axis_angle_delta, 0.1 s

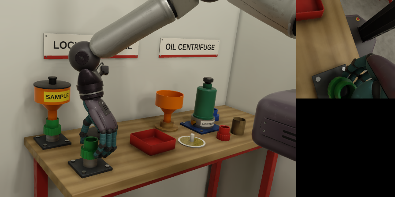R 544 243 64, 31 24 -92, -73 -56 -39, 44, tips 15 20 124, 21 78 125, 3 79 125, -12 74 122, -27 75 110. Base. Camera -125 599 408, 76 -60 -26, -60 -80 9

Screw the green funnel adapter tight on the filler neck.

position: -0.2 0.2 0.0; rotation: 0.00 -0.01 -1.00 28.6; gripper: 2.8; thumb: 0.4 3.7 -1.3; index: -0.1 -2.4 -0.6; middle: 0.1 -1.4 -0.3; ring: 0.0 -0.2 0.0; little: 0.0 -0.2 0.0
base: 0.0 0.0 0.0
